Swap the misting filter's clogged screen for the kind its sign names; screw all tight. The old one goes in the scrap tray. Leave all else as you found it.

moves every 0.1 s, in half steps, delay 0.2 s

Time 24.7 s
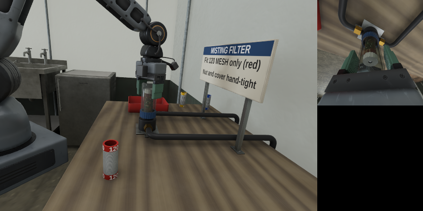C516 R496536398500600500564500423065e427449365

R500500500500624500500
R500500500500622502500
R500500500500622500500
R500500500500624500500
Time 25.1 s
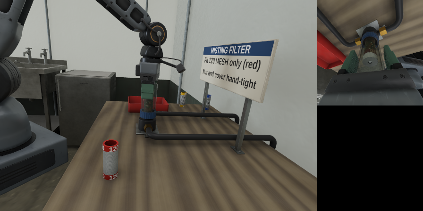C516 R495537398500600500468500405065e427449365

R500500500500602500477
R500500500500554500500
R500500500500516500500
hold
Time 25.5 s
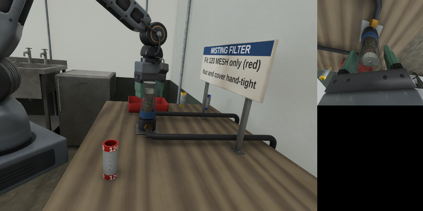C516 R496537398500600500411500454065e428449365

hold
hold
hold
hold
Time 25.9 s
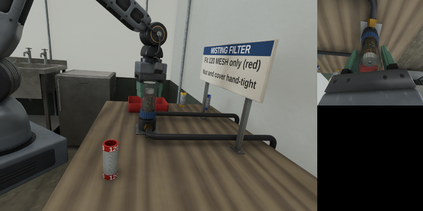C516 R495537398500600500410500456054e427449365

R500498500500478500500
R500496500500430500500
R500496500500392500500
R500496500500380500500
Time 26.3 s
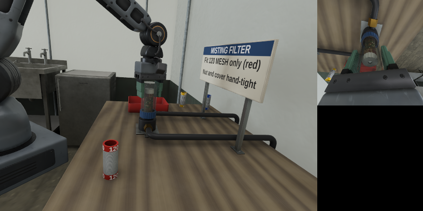C516 R495537398500600500422500438054e427449365

R500496500500378500500
R500496500502376500500
R500496500502376500500
R500496500502376500500
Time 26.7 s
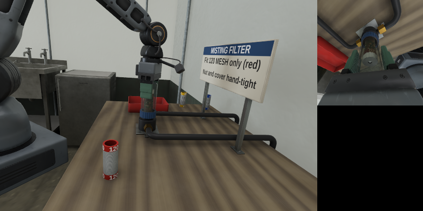C516 R495536398500600500498500400054e427449365

R500496500502376500500
R500496500502376500500
R500496500502376500500
R500496502502376500500
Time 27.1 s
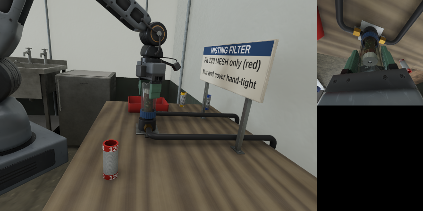C516 R496536398500600499577499436054e427449365

R500496502502376500500
R500496502502376502500
R500496500502376502500
R500496500502378502500
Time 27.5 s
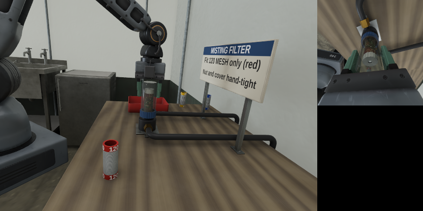C516 R496536398501600499600500509054e427449365

R500496500502378502500
R498496500500376502500
R498496500500376502500
R498496500500376502500
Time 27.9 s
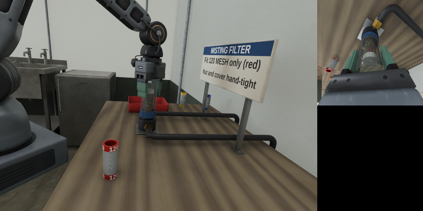C516 R496536398501600500546500589054e427449365

R498496500500398502500
R500498500500446502500
R500500500500484500500
hold
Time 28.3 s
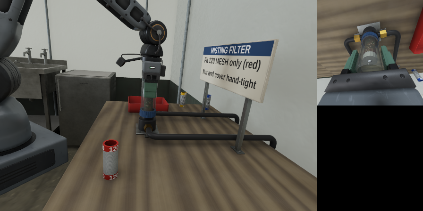C516 R495535398500600500479500598054e427449365

hold
R500474500500504500500
R500448500500514500500
R500426500500550500500
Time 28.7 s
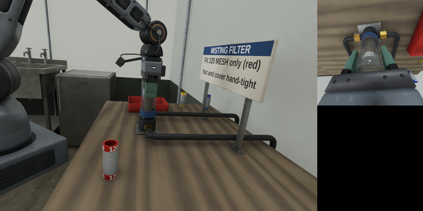C516 R496534398500600500480500598054e426449364

R500418500500588500500
R500414500500610502500
R502416500500614502500
R514424502500614500500
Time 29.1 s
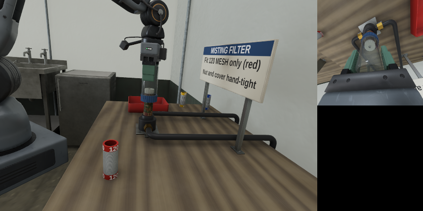C516 R495520398500600500523500597054e423447362

R531436505498614500500
R553460508498614502500
R572486510500614502500
R578514512500614500500
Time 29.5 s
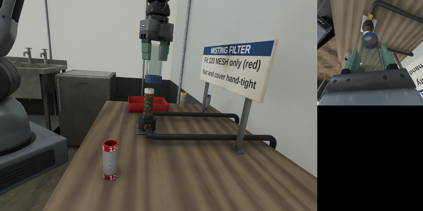C516 R501504399500600500592500539054e425448363

R571532508500616498500
R557552508500616498500
R543568505500616500500
R529578505500616500500
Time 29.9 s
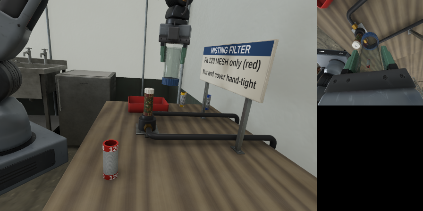C516 R516510401500600500591500458054e438454368

R520580502500616500500
R514580500500616500500
R510582501500616500500
R506580501500614500500
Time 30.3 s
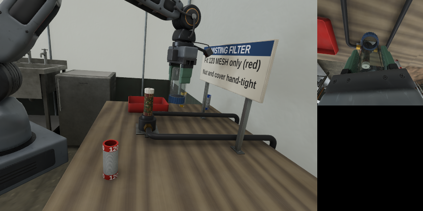C516 R521524402500600500539500408054e443458369

R504576502500608500500
R502566500500588500500
R502552500500562500500
R500538500500534500500
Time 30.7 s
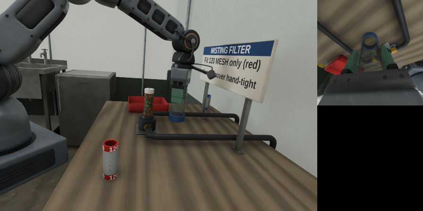C516 R522543402500600500456500410054e449462372

R500526500
R498518500500502500500
R500510500
R500504500
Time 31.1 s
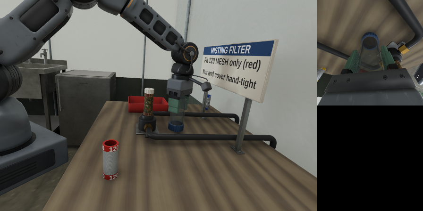C516 R522549402500600500443500418054e451464372

hold
hold
R500500500
hold
hold
hold
R500500500500500500516
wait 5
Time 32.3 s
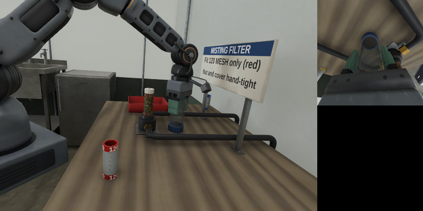C516 R522550402500600500443500418060e451464372

hold
hold
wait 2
R500480500500502500500
R500456500500510500478
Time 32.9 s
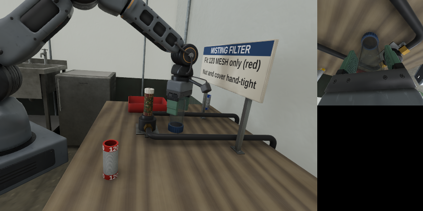C516 R522550402500600500443500418070e451464372

R500430500500540500500
R498416498500572500500
R488410497500594500500
R472416497500602500500
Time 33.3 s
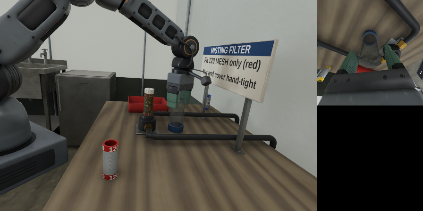C516 R522539402500600500428500431070e447461371

R445434494500604502500
R424456490500604502500
R412478487498606502500
R412496489498604502500
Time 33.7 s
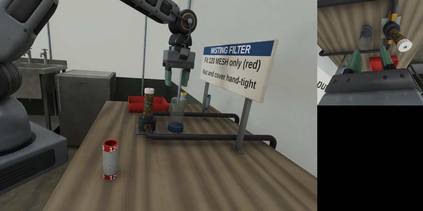C516 R514523401500600500400500497048e436453367

R429520492500594500500
R449540493500580500500
R474546497500554502500
R490540499500528502500
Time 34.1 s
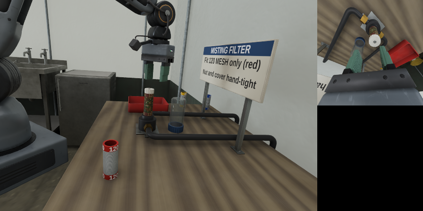C516 R498524399501600500422500562048e425448363

R500530498500512500500
R500520500500504500473
R500510500
hold
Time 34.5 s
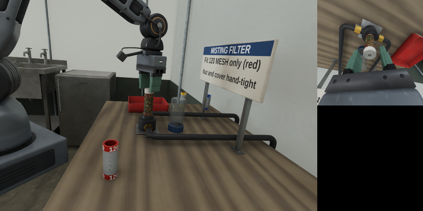C516 R495532398500600500436500577048e426448364

hold
hold
hold
hold
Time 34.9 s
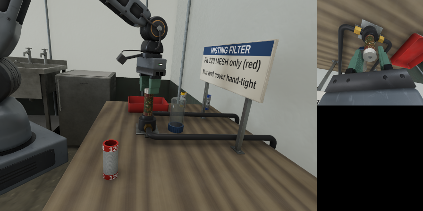C516 R496533398500600500436500577033e426448364

hold
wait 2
R500498500500450500500
R500496500500400500500
R500494500500378500500
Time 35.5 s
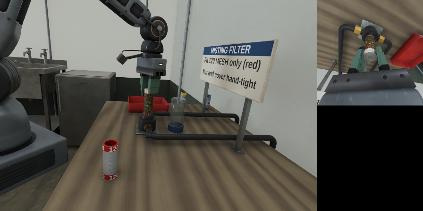C516 R496533398500600500434500575032e426448364

R500494500500378498500
R500494500500378498500
R500494500500376500500
R500494500502376500500
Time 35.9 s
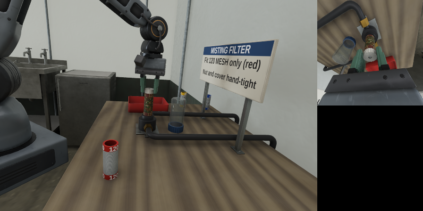C516 R496533398500600500401500487032e426448364

R500494500502376500500
R500494500502376500500
R500494500502376500500
R500494500502378500500
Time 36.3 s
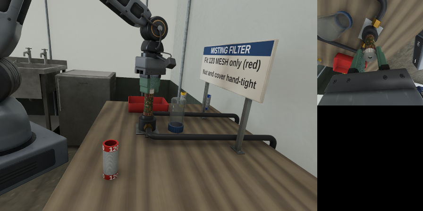C516 R496533398500600499449499414032e426448364

R500494500502378500500
R500494500502376500500
R500494500502376500500
R500494500502376500500
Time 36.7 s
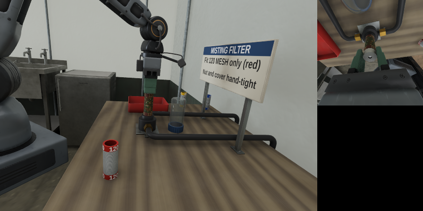C516 R496533398500600499534499406032e426448364

R500494500502376500500
R500494500502378502500
R500494500502378502500
R500494500502376502500
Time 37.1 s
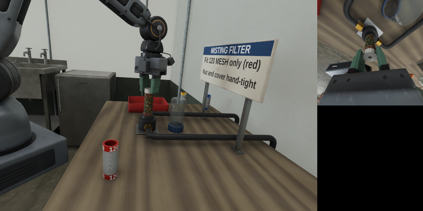C516 R496532398500600499595499468032e426448364

R500494500502376500500
R500494500502376500500
R500494500500376500500
R500494500500378500500
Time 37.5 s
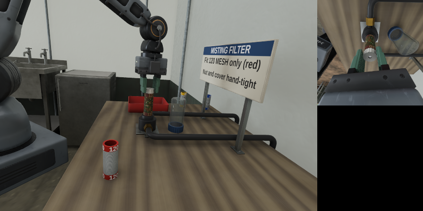C516 R496532398500600500590500544032e426448364

R500494500500378500500
R500494500500376500500
R500494500500384500500
R500496500500426500500
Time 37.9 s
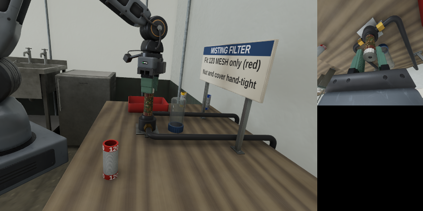C516 R496532398500600500512500599032e426448364

R500496500500470500500
hold
hold
R500500500
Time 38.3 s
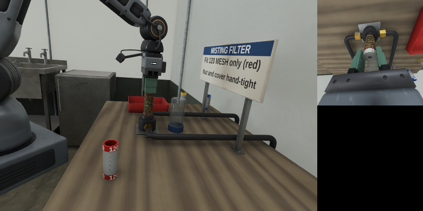C516 R496532398500600500478500598032e426448364

hold
hold
hold
R500500500500500500511
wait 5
R500500500500504500500
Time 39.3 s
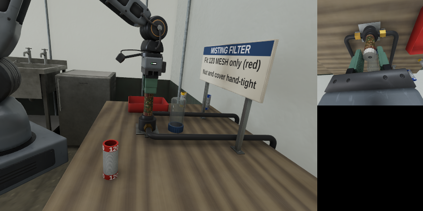C516 R496532398500600500478500598042e426448364

R500498500500540500500
R500496500500588500500
R500496500500616500500
R500498500500624500500
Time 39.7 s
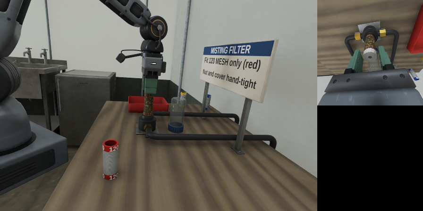C516 R496532398500600500489500599043e426448364

R500500500500624500500
R500500500500624500500
R500500500500624500500
R500500500500624502500
